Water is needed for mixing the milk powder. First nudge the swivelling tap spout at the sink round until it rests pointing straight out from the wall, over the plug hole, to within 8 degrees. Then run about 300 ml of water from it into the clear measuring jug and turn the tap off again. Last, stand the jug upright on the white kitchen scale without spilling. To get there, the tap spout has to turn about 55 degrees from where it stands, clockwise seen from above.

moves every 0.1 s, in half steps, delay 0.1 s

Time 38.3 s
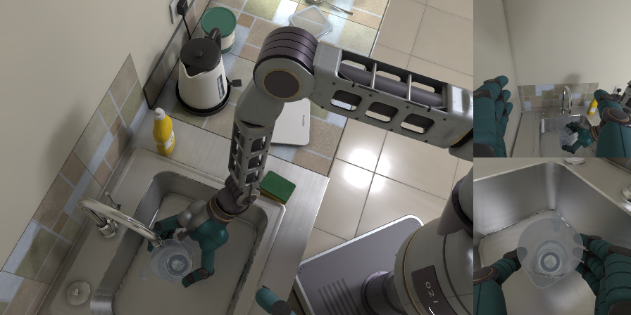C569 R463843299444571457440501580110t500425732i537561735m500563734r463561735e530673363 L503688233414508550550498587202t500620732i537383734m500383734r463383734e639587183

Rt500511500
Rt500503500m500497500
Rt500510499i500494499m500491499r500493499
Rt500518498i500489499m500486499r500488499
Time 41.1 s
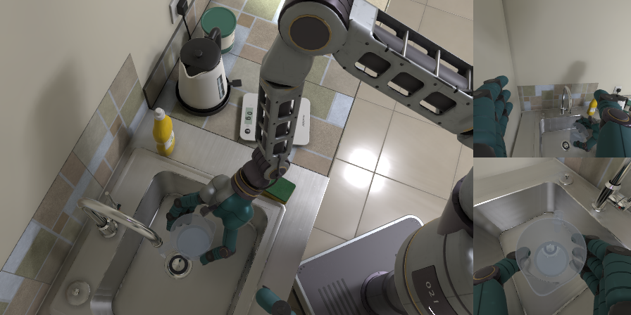C569 R480815312443571459441499580103t500431732i537557735m500563735r463558735e539647371 L503688233414508550550498587202t500620732i537383734m500383734r463383734e638586182

R549404536e559416534
R551410540e564420534
R556424552498500501500e562434539
R559438564497502499500e563450543
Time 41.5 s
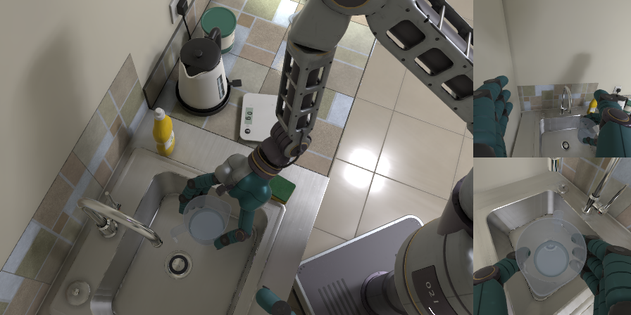C569 R490797320443571459441499581103t500431732i537557735m500563735r463558735e551628377 L503688233414507550550498587202t500620732i537383734m500383734r463383734e638587183

R564452575497504499500e563460548
R566462581498504501500e561468548
R567468585498504501500e558474547
R568470586498504501500e559474543
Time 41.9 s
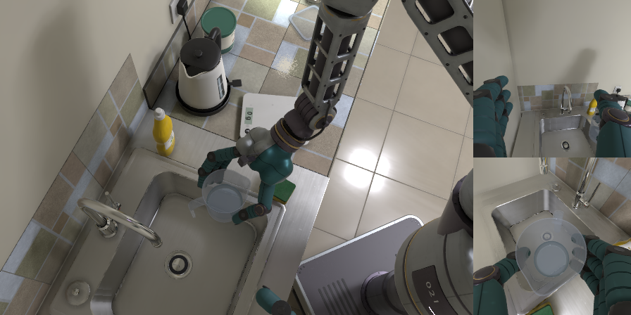C569 R503788336441571461444499583103t500431732i537557735m500563735r463558735e564617385 L503688233414507550550498587202t500620732i537383734m500383734r463383734e638587182

R569470588498506501500e558474536
R569474588499508498500e556478531
R565480590499512498500e549482530
R563486591500516500500e542490528
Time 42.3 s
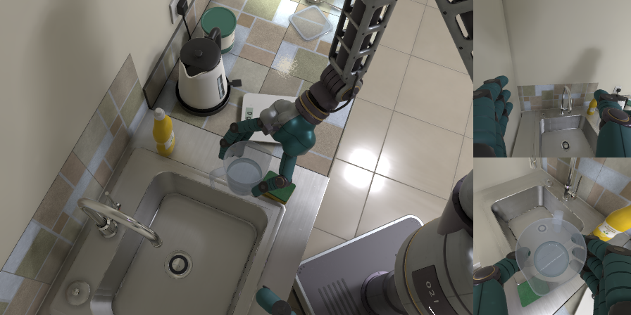C569 R516783354439571463448500585103t500431732i537557735m500563735r463558735e577611392 L504688233414508550550498587202t500620732i537383734m500383734r463383734e638587182

R562496593500520500500e534500529
R559500595500524500500e529506529
R559502595500526500500e526508531
R560502592500526500500e525510529
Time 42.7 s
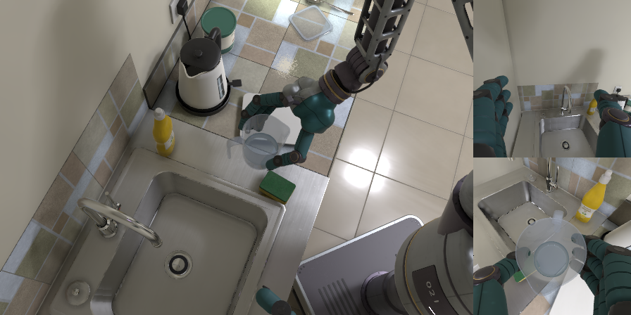C569 R528783374434570473461500592103t500431732i537557735m500563735r463558735e585610399 L503688233414508550550498587202t500620732i537383734m500383734r463383734e638587182

R560504592500526500500e523512529
R556506589500524500500e522516528
R552514584502520499500e517522530
R546522574502514499500
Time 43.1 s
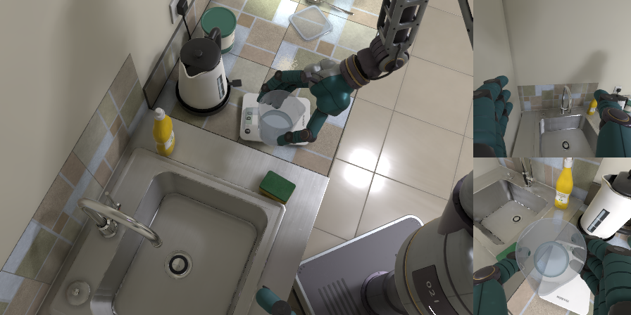C569 R540785393430570484478500598103t500431732i537557735m500563735r463558735e590612405 L504688233414508550550498587202t500620732i537383734m500383734r463383734e638587182

R537528563502510499500
R528532547
R520532528
R513528516
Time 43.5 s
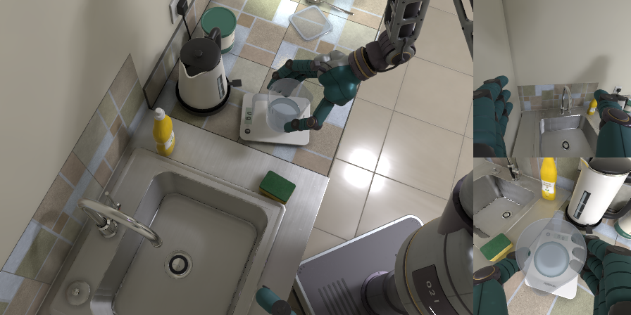C569 R546792405430570488483500599103t500431732i537557735m500563735r463558735e592619412 L503688233414508550550498587202t500620732i537383734m500383734r463383734e638587182

R508522508
R506514500
R504504498
hold
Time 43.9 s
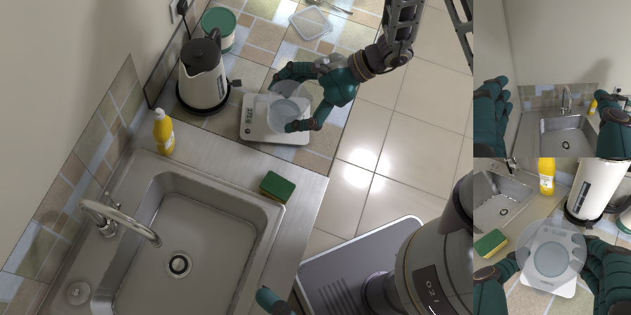C569 R547797407430570488483500599103t500431732i537557735m500563735r463558735e590626416 L503688233414508550550498587202t500620732i537383734m500383734r463383734e638587182

hold
R504500498500500500500
hold
Rt500516499i500492499m500489499r500491499
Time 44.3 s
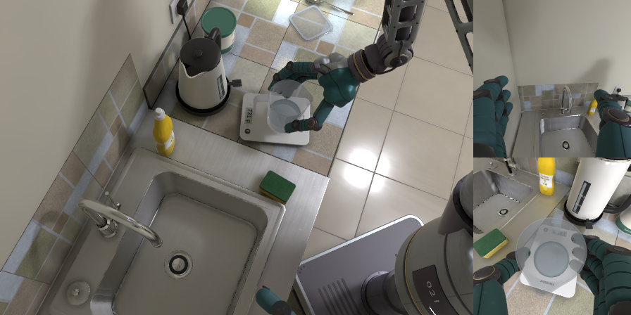C569 R547797407430571488483500599103t500431732i537557735m500563735r463558735e590625415 L503688233414508550550498587202t500620732i537383734m500383734r463383734e638587182

Rt500505500i500497500m500496500r500497500
Rt500499500i500501500m500501500r500501500
Rt500499500i500501500m500501500r500501500
Rt500498500i500502500m500502500r500502500
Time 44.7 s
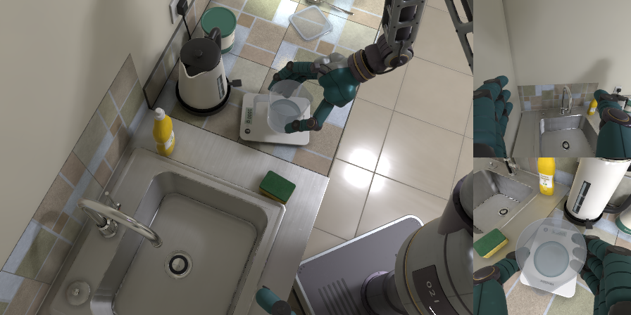C569 R547797407430571488483500599106t500430732i537559735m500564735r463559735e590625415 L504688233414508550550498587202t500620732i537383734m500383734r463383734e638587182

R502500499t500498500i500502500m500502500r500502500
Rt500495500i500508500m500506500r500508500
Rt500489500i500516500m500511500r500516500
Rt500489500i500517500m500511500r500516500
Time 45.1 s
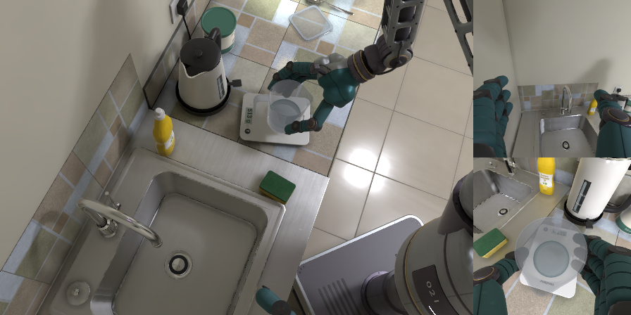C569 R547798407430571488483500599113t500427732i537564735m500568735r463564735e590626416 L503688233414508550550498587202t500620732i537383734m500383734r463383734e638587182

Rt500493500i500511500
R504496498t500499500
hold
R506494500
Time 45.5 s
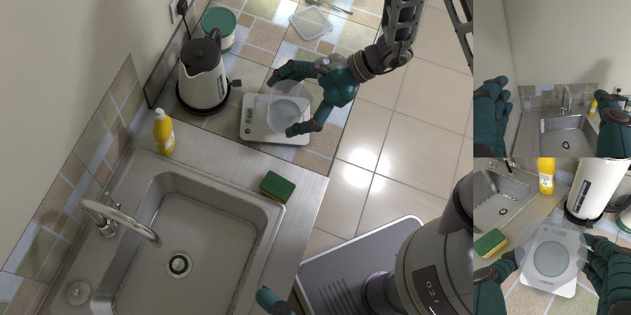C569 R547798407430571488484500599130t500419732i537577735m500577735r463577735e590626416 L503688233414508550550498587202t500620732i537383734m500383734r463383734e638587182

R516482502
R530466505
R545452505
R556444505
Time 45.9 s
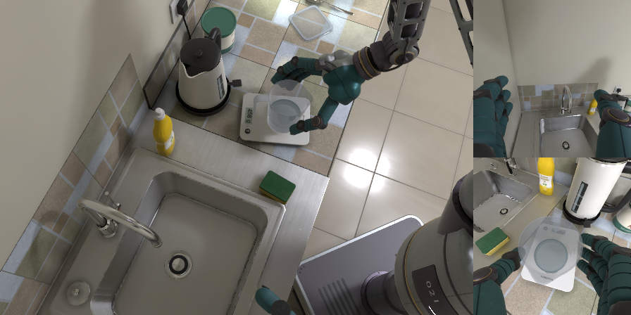C569 R551794408430571489484500599130t500419732i537577735m500577735r463577735e592623415 L503688233414508550550498587202t500620732i537383734m500383734r463383734e638587182

R562440509
R562438509
R560438510
R558442509
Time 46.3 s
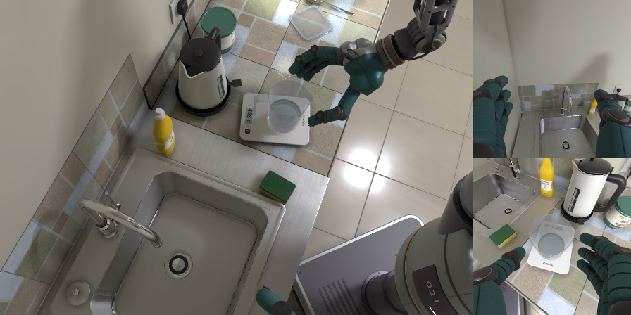C569 R563781409430571489484499599130t500419732i537577735m500577735r463577735e600612411 L504688233414507550550498587202t500620732i537383734m500383734r463383734e638587182

R551450507
R539460505
R522476502
hold
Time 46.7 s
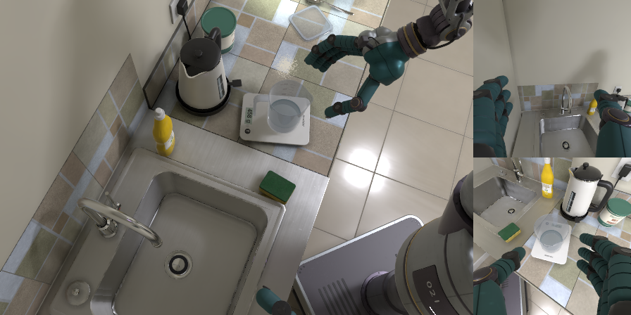C569 R572772411430571489484499599130t500419732i537577735m500577735r463577735e608603406 L504688233414507550550498587202t500620732i537383734m500383734r463383734e638587182

hold
hold
hold
hold
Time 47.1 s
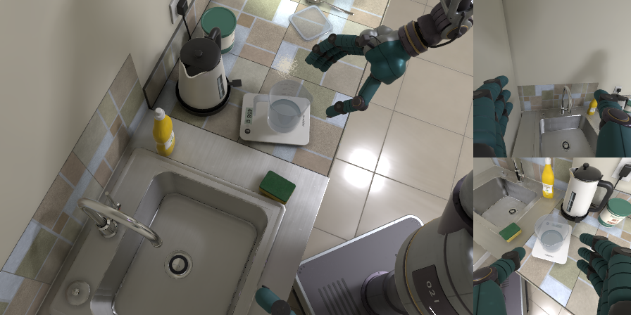C569 R573772411430571488484500599130t500419732i537577735m500577735r463577735e608603406 L503688233414508550550498587202t500620732i537383734m500383734r463383734e638587182

R504496500
R504498500
hold
hold
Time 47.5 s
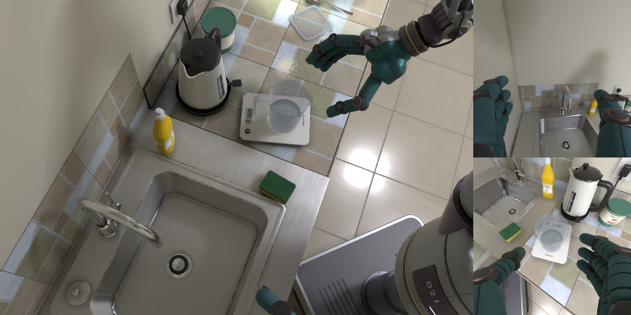C569 R573772411430571488483500599130t500419732i537577735m500577735r463577735e608603406 L504688233414508550550498587202t500620732i537383734m500383734r463383734e638587182

R504496498
hold
hold
hold
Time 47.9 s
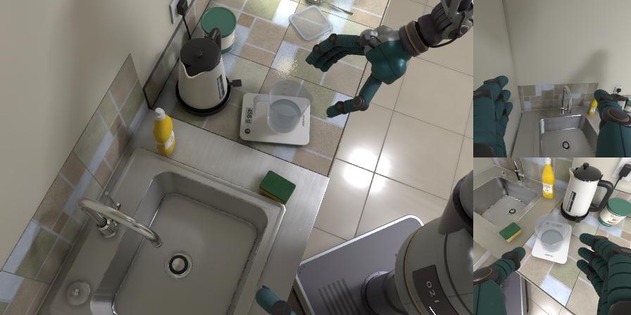C569 R573772411430571488484500599130t500419732i537577735m500577735r463577735e608603406 L503688233414508550550498587202t500620732i537383734m500383734r463383734e638587182

hold
hold
hold
hold
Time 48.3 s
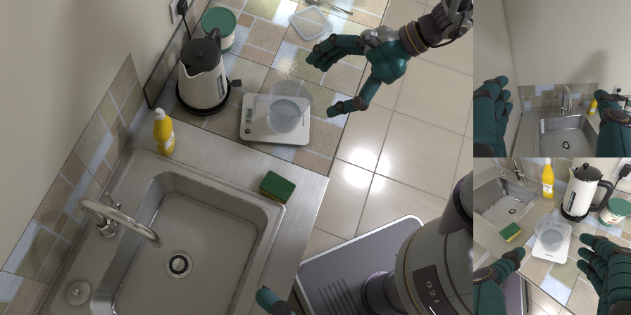C569 R573772411430571488484500599130t500419732i537577735m500577735r463577735e608603406 L503688233414508550550498587202t500620732i537383734m500383734r463383734e638587182

hold
hold
hold
hold
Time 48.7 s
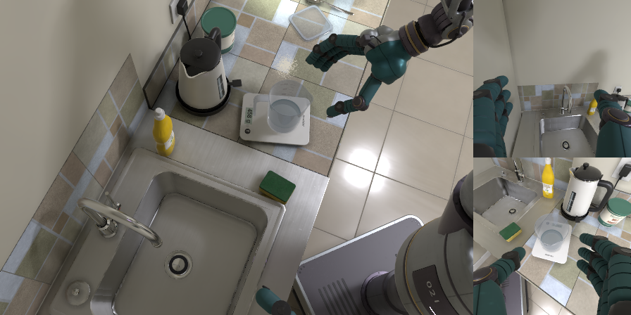C569 R573772411430571488484500599130t500419732i537577735m500577735r463577735e608603406 L503688233414508550550498587202t500620732i537383734m500383734r463383734e638587182

hold
hold
hold
hold
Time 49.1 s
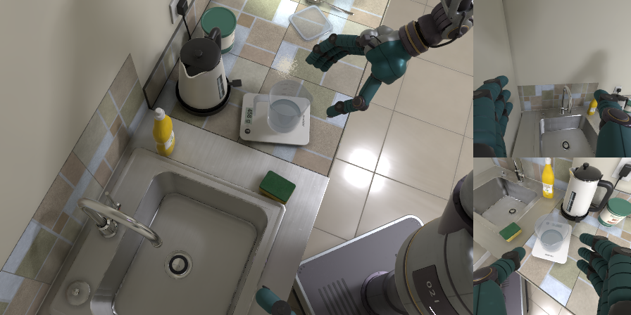C569 R573772411430571488484500599130t500419732i537577735m500577735r463577735e608603406 L503688233414508550550498587202t500620732i537383734m500383734r463383734e638587182

done
